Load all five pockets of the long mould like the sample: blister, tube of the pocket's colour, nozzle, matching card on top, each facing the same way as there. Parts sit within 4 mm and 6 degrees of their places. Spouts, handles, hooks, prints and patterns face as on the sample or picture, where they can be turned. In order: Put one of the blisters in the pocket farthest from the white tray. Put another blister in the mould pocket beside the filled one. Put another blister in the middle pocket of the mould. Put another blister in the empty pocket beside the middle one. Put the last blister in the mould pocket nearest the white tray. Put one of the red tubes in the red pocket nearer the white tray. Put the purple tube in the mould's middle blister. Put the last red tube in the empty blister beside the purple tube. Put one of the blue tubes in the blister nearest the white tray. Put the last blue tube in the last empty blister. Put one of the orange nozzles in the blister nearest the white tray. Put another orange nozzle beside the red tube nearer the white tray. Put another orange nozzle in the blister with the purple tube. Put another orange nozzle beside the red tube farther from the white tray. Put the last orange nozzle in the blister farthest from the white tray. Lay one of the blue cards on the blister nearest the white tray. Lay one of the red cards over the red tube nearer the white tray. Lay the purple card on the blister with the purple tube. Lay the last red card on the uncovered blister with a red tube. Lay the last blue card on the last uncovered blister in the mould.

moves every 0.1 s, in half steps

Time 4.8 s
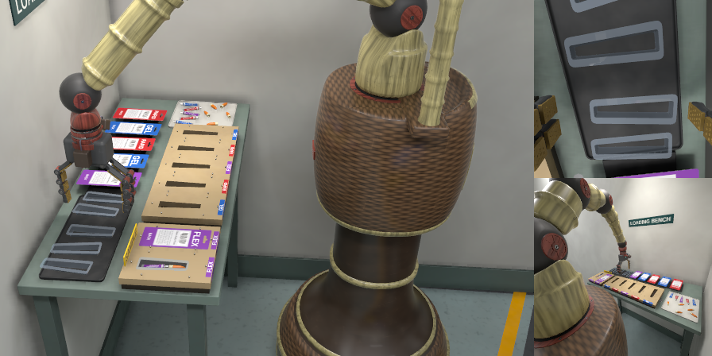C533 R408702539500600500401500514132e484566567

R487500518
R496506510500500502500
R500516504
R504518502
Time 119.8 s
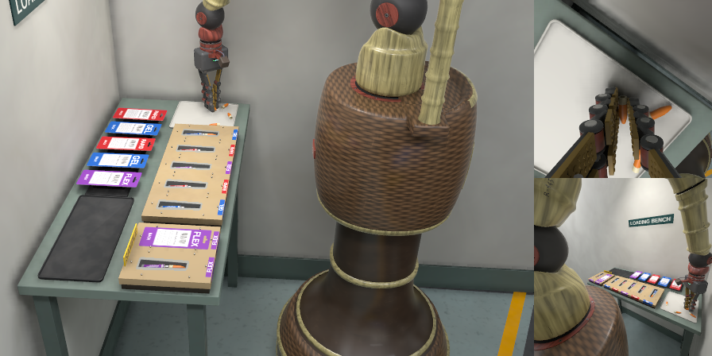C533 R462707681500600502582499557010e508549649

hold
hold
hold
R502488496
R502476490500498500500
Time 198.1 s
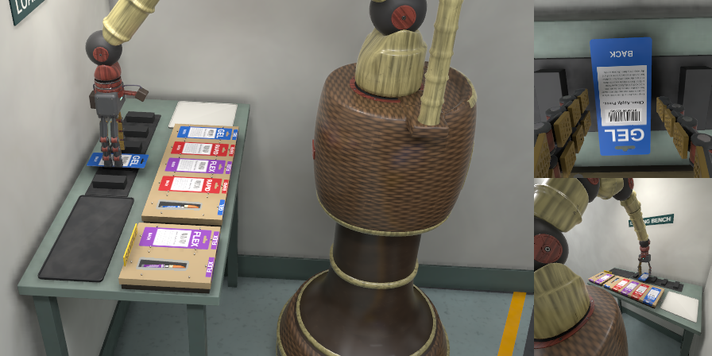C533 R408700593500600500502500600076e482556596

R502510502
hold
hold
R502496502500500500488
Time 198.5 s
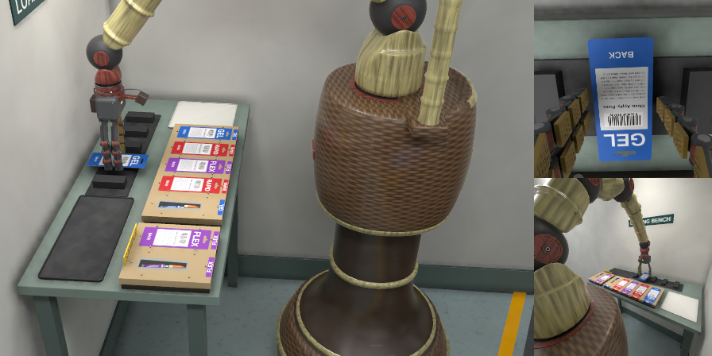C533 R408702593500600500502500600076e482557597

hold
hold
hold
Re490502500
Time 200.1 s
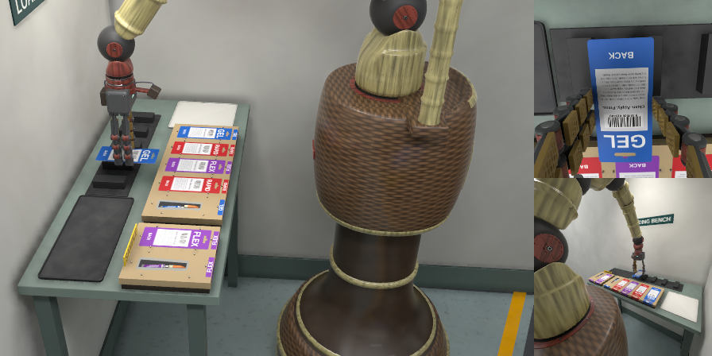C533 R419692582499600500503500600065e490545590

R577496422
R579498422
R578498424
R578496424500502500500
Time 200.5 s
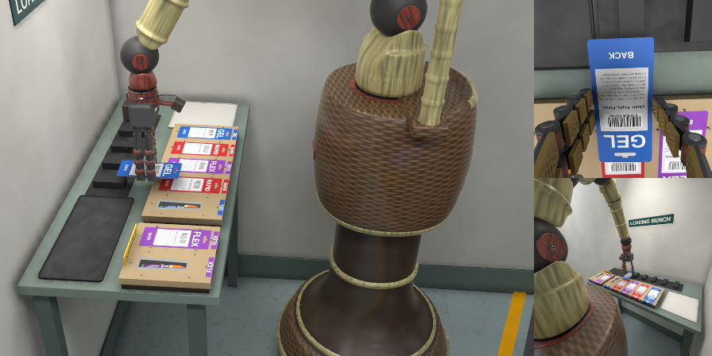C533 R436692565499600500503500600065e497539580

R576496424
R572498428
R566504438498500498500
R552512452
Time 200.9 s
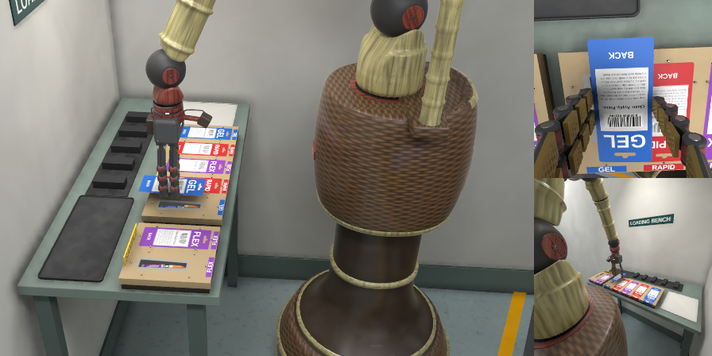C533 R451693549499600501504499600065e505536570

R537518465
R525518479
R514510488
R506502496
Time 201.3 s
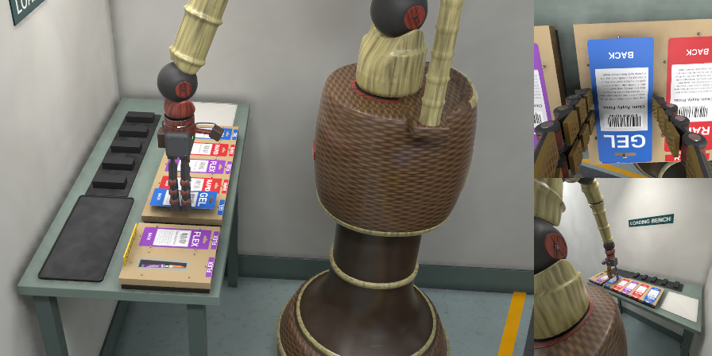C533 R457697543500600500504500600065e506538566

R502498500
hold
hold
R502500502
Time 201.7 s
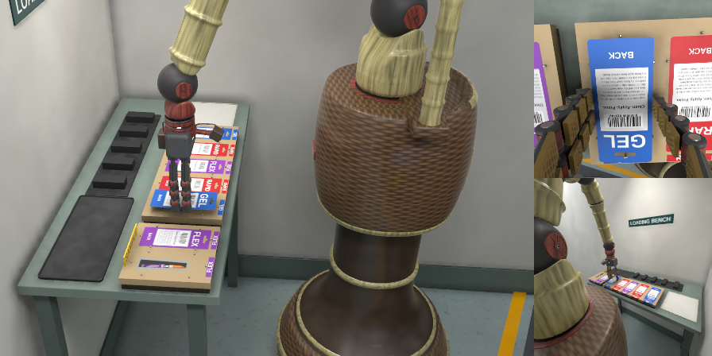C533 R457697543500600500504500600065e505538566

R502502502
R502506502
R502508500
hold
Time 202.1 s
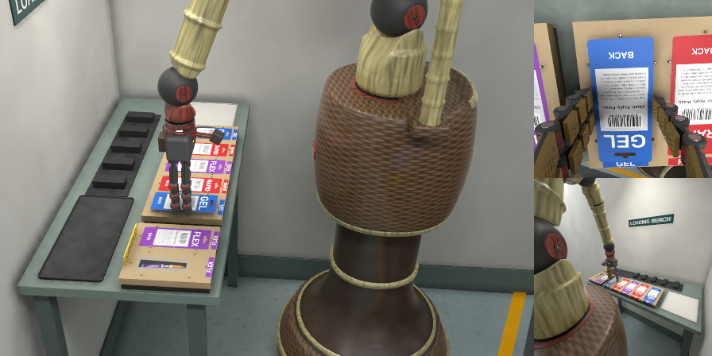C533 R457699543500600500504500600065e505539566

R502500502500500500508
hold
hold
hold
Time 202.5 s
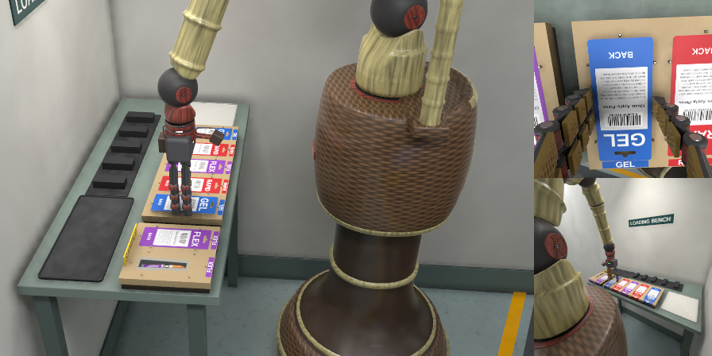C533 R457700543500600500504500600068e504539566

hold
hold
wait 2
R502492500500500500540
R502486502500500500540
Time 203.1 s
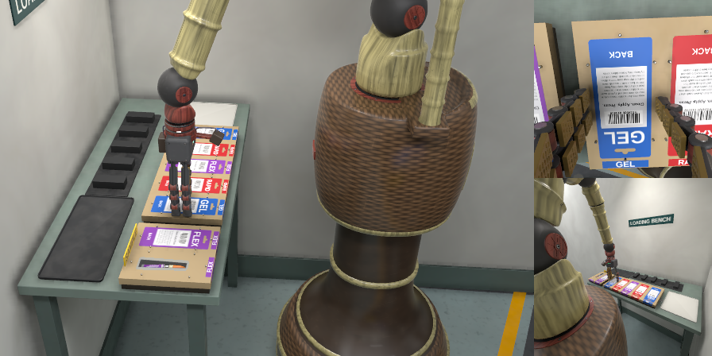C533 R457699543500600500504500600073e504539566

R506474504500500500540
R512460506500500500540
R524442511500500500540
R534428515500500500540
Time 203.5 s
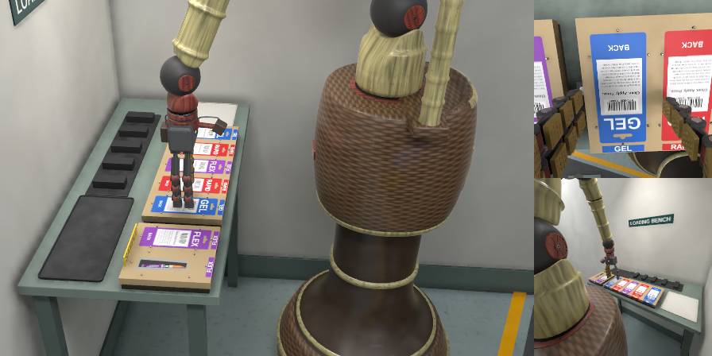C533 R459692544500600500504500600092e509533568

R530418515500500500540
R520416511
R510422506
R504436502
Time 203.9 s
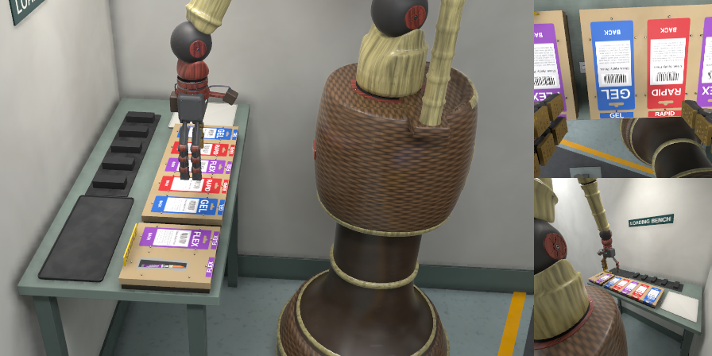C533 R464675546499600500504500600126e520521573

R500450502
R500466502
R502480502
R502490502
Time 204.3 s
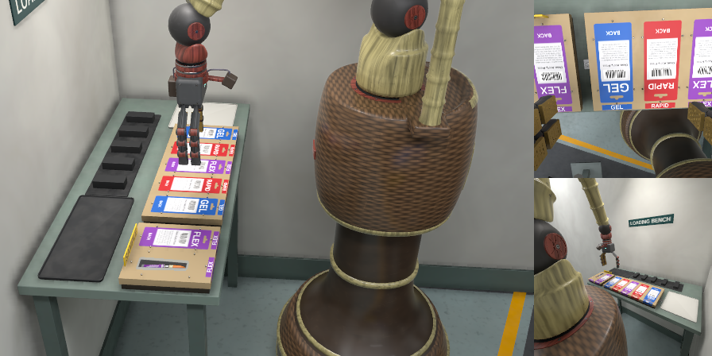C533 R464667546500600500504500600132e524517575

hold
hold
hold
hold
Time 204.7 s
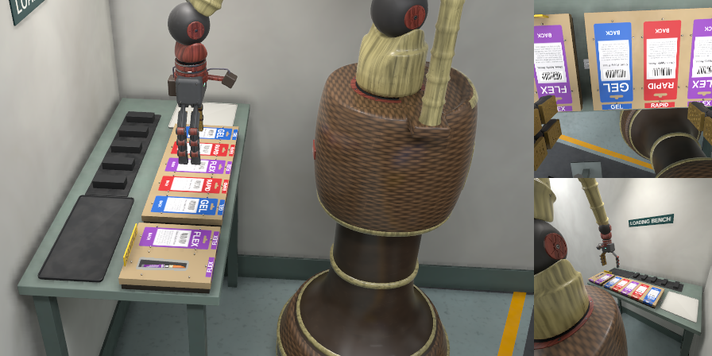C533 R464667546500600500504500600132e524517575

hold
hold
hold
hold
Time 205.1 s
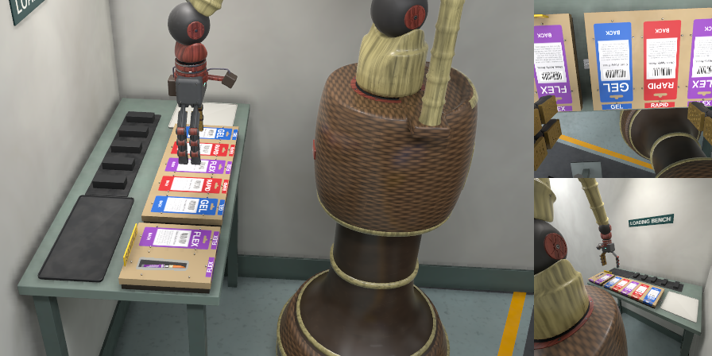C533 R464667546500600500504500600132e524517575

done
